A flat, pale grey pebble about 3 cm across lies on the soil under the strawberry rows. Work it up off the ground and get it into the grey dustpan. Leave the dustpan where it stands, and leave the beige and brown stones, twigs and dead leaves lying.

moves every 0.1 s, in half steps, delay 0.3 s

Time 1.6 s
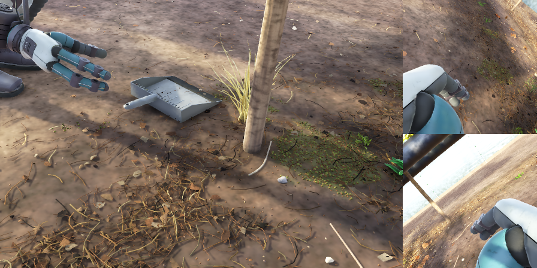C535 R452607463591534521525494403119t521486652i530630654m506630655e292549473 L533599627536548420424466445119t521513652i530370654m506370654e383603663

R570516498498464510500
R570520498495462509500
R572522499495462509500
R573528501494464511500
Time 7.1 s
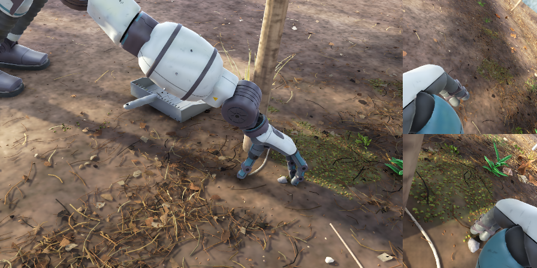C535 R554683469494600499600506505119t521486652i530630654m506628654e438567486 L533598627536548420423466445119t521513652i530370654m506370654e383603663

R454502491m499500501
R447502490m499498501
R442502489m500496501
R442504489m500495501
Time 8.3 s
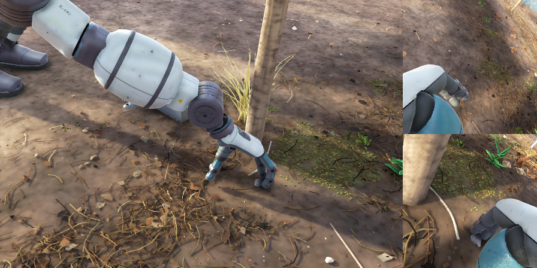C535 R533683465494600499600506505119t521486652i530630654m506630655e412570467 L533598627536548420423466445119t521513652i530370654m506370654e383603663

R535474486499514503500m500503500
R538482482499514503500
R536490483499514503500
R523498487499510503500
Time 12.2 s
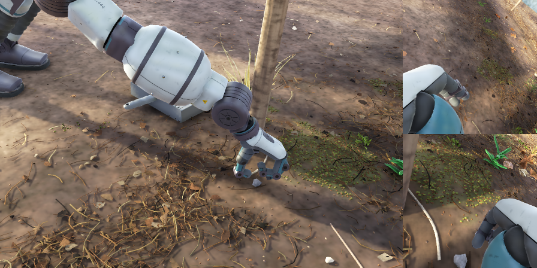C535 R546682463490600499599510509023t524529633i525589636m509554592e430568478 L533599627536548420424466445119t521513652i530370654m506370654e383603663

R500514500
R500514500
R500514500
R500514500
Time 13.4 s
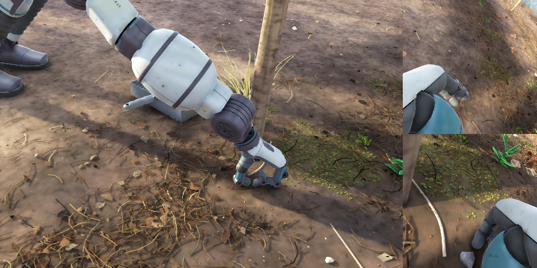C535 R546689463491600499599509511023t524528633i525587634m508554593e439567487 L533598627536548420423466445119t521513652i530370654m506370654e383603663

Ri499503502
R496506502
R495504504i499503503
R496504506i499504503
R496504506
R496506506
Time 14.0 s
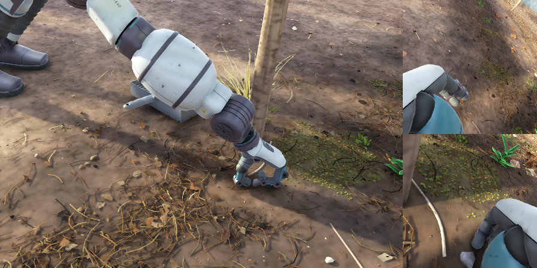C535 R546689463491600499599509511023t524528633i525587634m508554593e438567487 L533598627536548420423466445119t521513652i530370654m506370654e383603663

hold
Rt500501500i500500501
Rt500505500i500495500
hold
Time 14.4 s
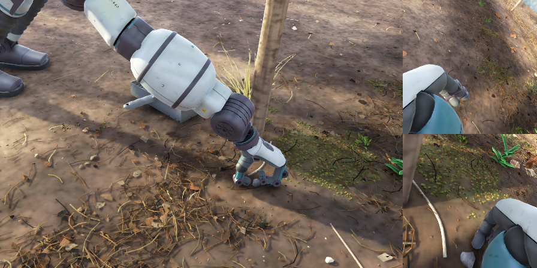C535 R546688464491600499599509511023t524528633i525588635m508554593e437567486 L533598627536548420423466445119t521513652i530370654m506370654e383603663

Ri500495500
Rt500502500i500495500
hold
Rt500502500i500495500
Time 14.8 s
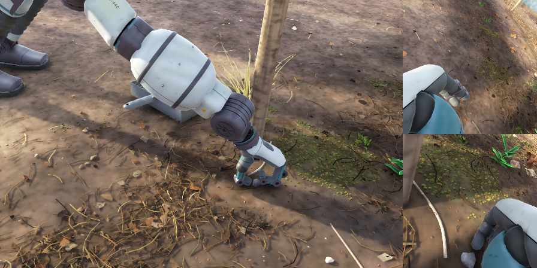C535 R546688464491600499599509511017t524532633i525585635m508554593e438567486 L533598627536548420423466445119t521513652i530370654m506370654e383603663

Rt500503500i500495500
Rt500503500
Rt500503500i500495500
Rt500503500
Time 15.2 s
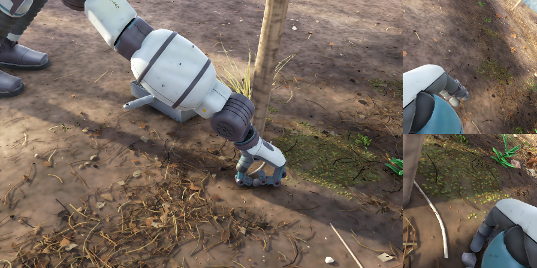C535 R546689464491600499599509511013t524534633i526580635m508554593e438567486 L533598627536548420423466445119t521513652i530370654m506370654e383603663

Rt500499500i500499500
Rt500501499i500499499m500500498
Ri500498499m500499496
Rt501503499i501497499
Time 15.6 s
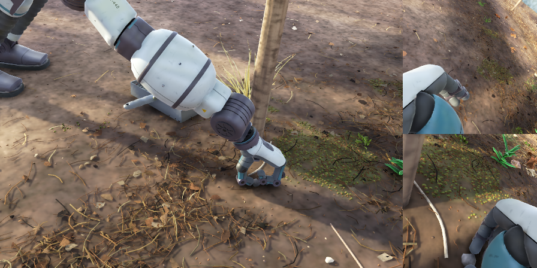C535 R546689464491600499599509511009t524537634i526577635m508554593e438567486 L533598627536548420423466445119t521513652i530370654m506370654e383603663

Rm500500496
R496502502m500500496
R496500502m500500496
R498498501t500503499m500500496
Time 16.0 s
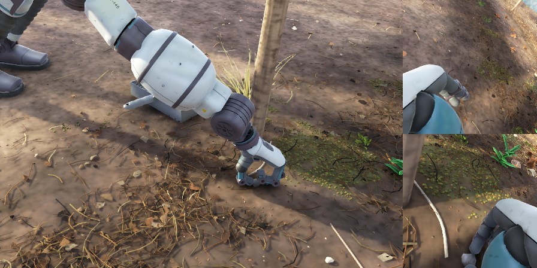C535 R546689464491600499599509511009t524537633i526577635m508554590e438567487 L533598627536548420423466445119t521513652i530370654m506370654e383603663

R500496500i500497500
R500492500m500501497
R500486500
R500480500
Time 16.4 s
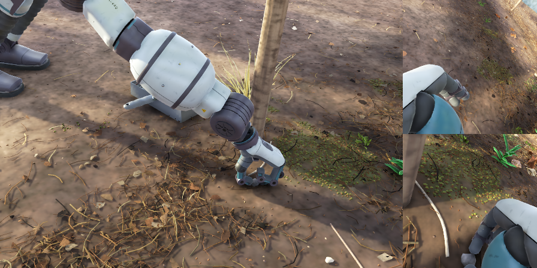C535 R546688464490600499599510511008t524537633i527577635m508554584e437568486 L533599627536548420424466445119t521513652i530370654m506370654e383603663

R500474500
R500468500e476492463
R500464500
R500462500
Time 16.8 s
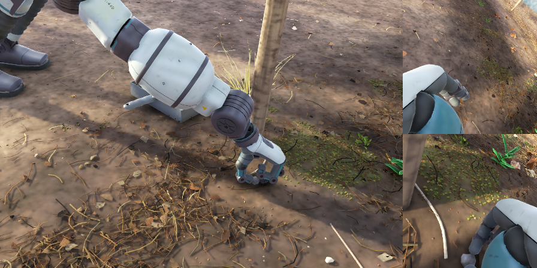C535 R546685464490600499599510511009t524537633i527577636m508555582e433568481 L533599627536548420423466445119t521513652i530370654m506370654e383603663

R498474501
hold
hold
hold
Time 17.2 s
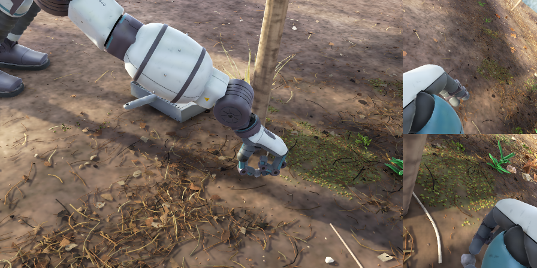C535 R546678464491600498599510511009t524537633i527577636m508555582e428566474 L533599627536548420423466445119t521513652i530370654m506370654e383603663

hold
hold
R503500501
R503500503
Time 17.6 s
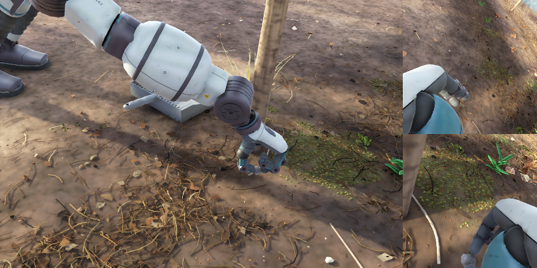C535 R546678464490600499599510511009t524537633i527577636m508555582e428566474 L533599627536548420423466445119t521513652i530370654m506370654e383603663

hold
hold
hold
R488482499509500500500
R477460498518500501500t501502499m500500501
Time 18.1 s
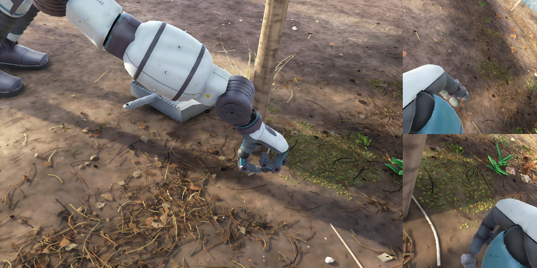C535 R546678465490600499599510511009t524537633i527577636m508555582e428566475 L533599627536548420424466445119t521513652i530370654m506370654e383603663

R461434496528500503500
R451420503535502504500i500498499 L500500500
R443412506539502504500m500500501
R441410514541502503500
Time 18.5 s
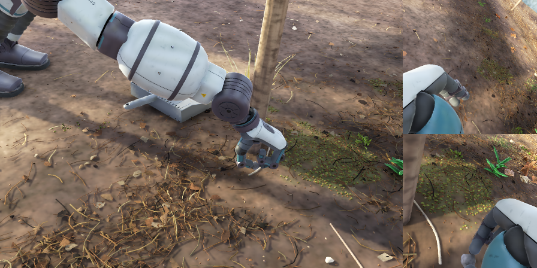C535 R542671465490599509599509512009t524536633i527576635m508555583e422566468 L533599627536548420423466445119t521513652i530370654m506370654e383603663

R438412524541502503500m500500501e426484446
R436414532539502504500m500500501 L500500500
R434418539537502505500
R436422547537502505500m500500501
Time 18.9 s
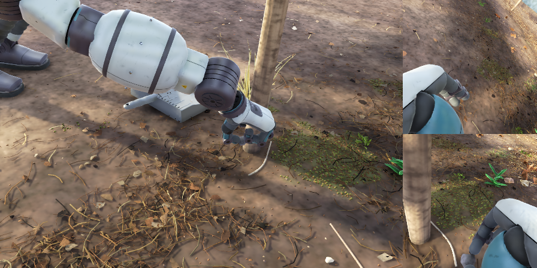C535 R531653469489594533599507513009t525536633i526576635m508555584e406563456 L533599627536548420423466445119t521513652i530370654m506370654e383603663

R436430556537502503500
R437436564534502502500
R437446573530502504500
R440452581528502503500e439496487
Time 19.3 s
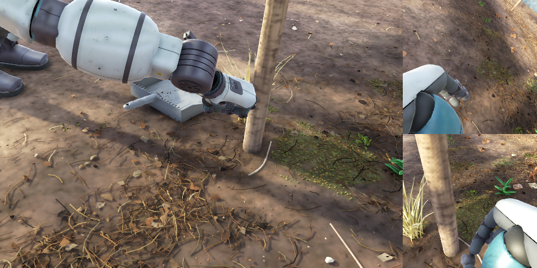C535 R519637479489583554599505512009t525536633i526576635m508555585e391561449 L533599627536548420423466445119t521513652i530370654m506370654e383603663

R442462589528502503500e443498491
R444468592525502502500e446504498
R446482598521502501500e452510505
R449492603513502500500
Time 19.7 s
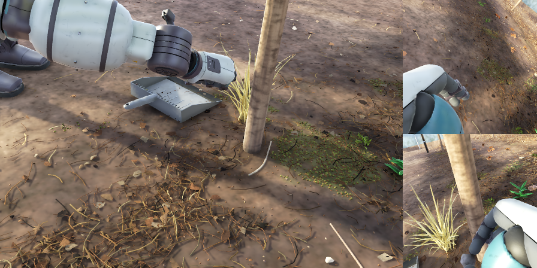C535 R507626495489572569599504512009t525536633i526576635m508555585e378560446 L533599627536548420423466445119t521513652i530370654m506370654e383603663

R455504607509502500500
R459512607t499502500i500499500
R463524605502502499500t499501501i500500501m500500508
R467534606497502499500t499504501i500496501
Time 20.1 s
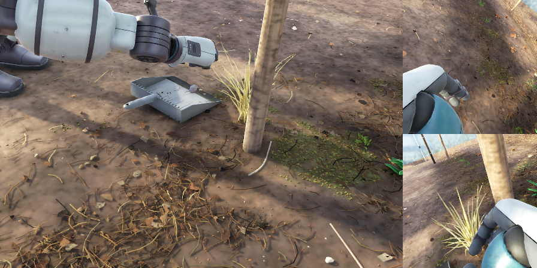C535 R497624516490565575599503510006t525538633i527575635m508555585e369561447 L533599627536548420423466445119t521513652i530370654m506370654e383603663

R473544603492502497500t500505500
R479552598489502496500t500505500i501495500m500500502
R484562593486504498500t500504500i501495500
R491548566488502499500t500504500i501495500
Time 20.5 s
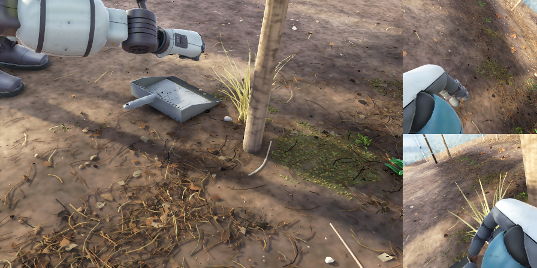C535 R491630537491567574600503509001t524542633i527572636m508554592e367567452 L533599627536548420424466445119t521513652i530370654m506370654e383603663

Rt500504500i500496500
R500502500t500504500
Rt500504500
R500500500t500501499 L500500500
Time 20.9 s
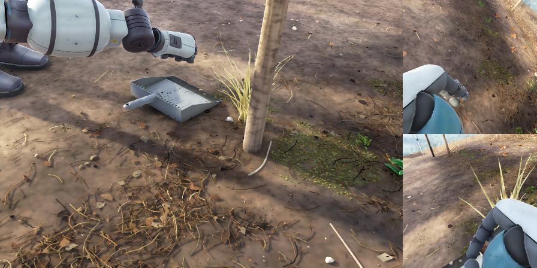C535 R489639550493572570600502508000t524547633i528566636m508554593e368574459 L533599627536548420424466445119t521513652i530370654m506370654e383603663

R497490484495498498500t500496500i500504500
R490478460488496497500t500487501i498515500
R490474427480490496500t501482499i498518499
R498482406475486494500t500481501i497520499
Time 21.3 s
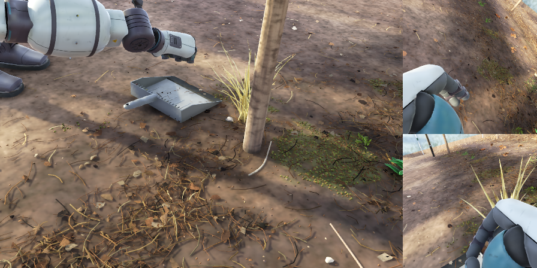C535 R488639549493572569600502508000t524548633i528567636m508554593e367573458 L533599627536548420424466445119t521513652i530370654m506370654e383603663

R514500397472480493500t500487501i498513499
R522520400472476493500t500493500
R534534411474474492500
R536544421475472489500
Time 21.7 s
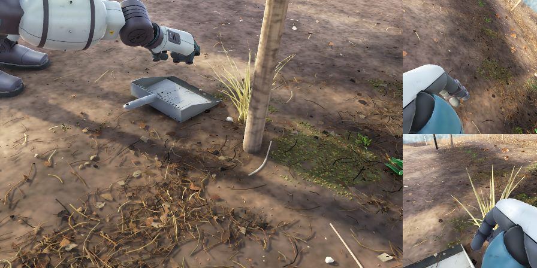C535 R488636532491583555599500517025t524527634i525590635m508554593e368563448 L533598627536548420424466445119t521513652i530370654m506370654e383603663

R538550434477470489500
R536552439478470490500
R534554449480468490500
R533552452481468487500
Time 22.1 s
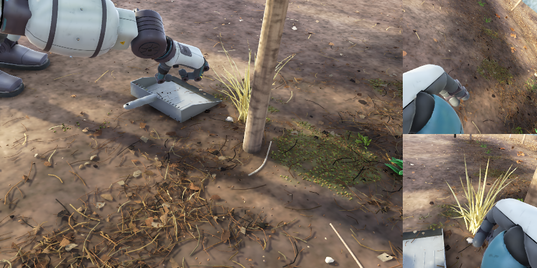C535 R494645514488592538593498536029t524524633i524592635m508554593e376560446 L533599627536548420424466445119t521513652i530370654m506370654e383603663

R529554458483466486500
R528554461483466488500
R526554466485466487500
R524552467487466486500
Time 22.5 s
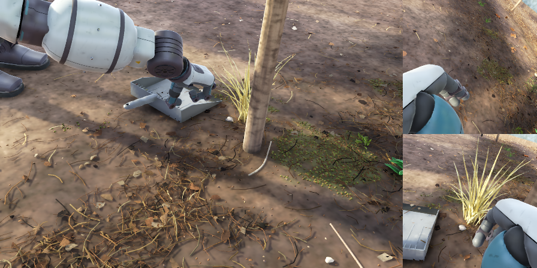C535 R501655504488596524583496556029t524524633i524592635m508554593e385563450 L533599627536548420424466445119t521513652i530370654m506370654e383603663

R521552468487466486500
R520550471490466487500
R516552473490466487500
R514550474491466486500
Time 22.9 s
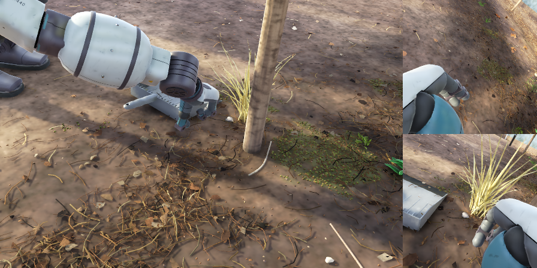C535 R506666497493599513567495574029t524524633i524592635m508554593e394568457 L533599627536548420424466445119t521513652i530370654m506370654e383603663

R510544478492468488500
R509534482493474490500
R505520491495484494500
R501510497
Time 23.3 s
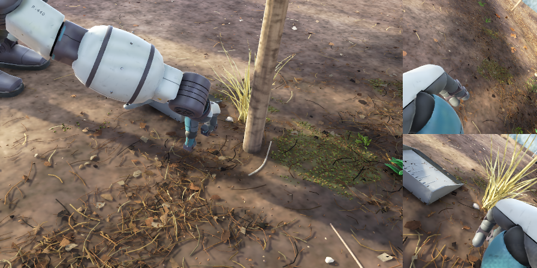C535 R509676491500600507547494588029t524524633i524592635m508554593e402571463 L533599627536548420424466445119t521513652i530370654m506370654e383603663

hold
hold
hold
hold
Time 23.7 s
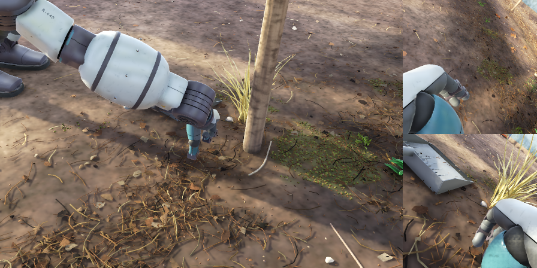C535 R509679490502600505541495591029t524524633i524592635m508554593e404572465 L533599627536548420424466445119t521513652i530370654m506370654e383603663

hold
R499500498
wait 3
Rt502501500i500502501
Rt525515504i499519507m500500514
Rt552539497i501544508m498526549
Rt558562481i508568492m497587558
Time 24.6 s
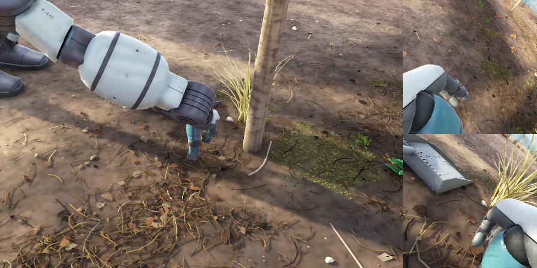C535 R509679490502600505541495591029t524524633i524592635m508554593e404572465 L533599627536548420423466445119t521513652i530370654m506370654e383603663

Rt534574463i509561478m498625519
Rt499567459i511535480m500600485
Rt489541471i507514488
Rt485519488i505505495m501513489
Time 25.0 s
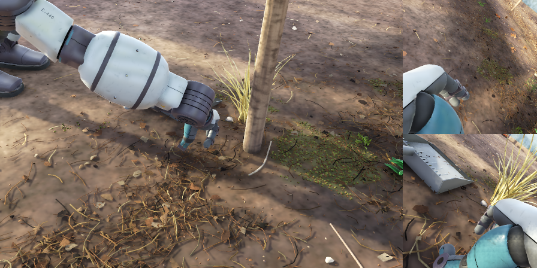C535 R509679490502600505541495591039t585572626i528653638m505610656e404572465 L533599627536548420423466445119t521513652i530370654m506370654e383603663

Rt490506498i502503497m501507493
R506504508498500496500t493503501m500506494e504498498
R523514527496498486500t496501502m500504496
R539524546492498477500t499501500
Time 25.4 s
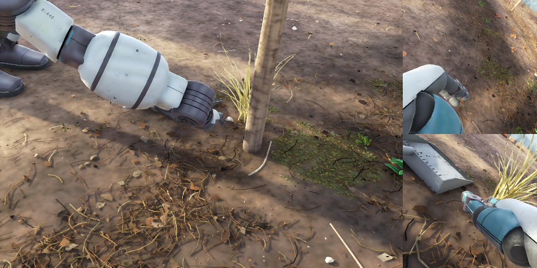C535 R509679490502600505541495591034t579625591i537676621m506683632e404572465 L533599627536548420423466445119t521513652i530370654m506370654e383603663

R551532562489498472500
R552532569486498469500t501500499
R540528572487496468500
R520522568490496474500t499500500
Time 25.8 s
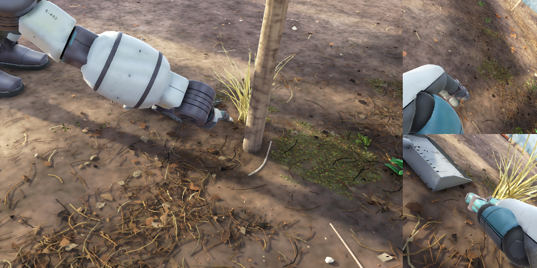C535 R515683496512599501539495592035t573628592i538678619m506689626e405575470 L533599627536548420424466445119t521513652i530370654m506370654e383603663

R511514566495498485500
R509510558e504510518
R507512548499500498500
R504516533
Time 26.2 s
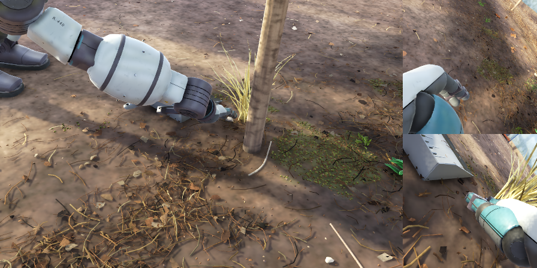C535 R522688509530595494536495593035t573628592i538677619m506689626e404581477 L533599627536548420424466445119t521513652i530370654m506370654e383603663

R503516521
R502516508
R501514502
R501510502
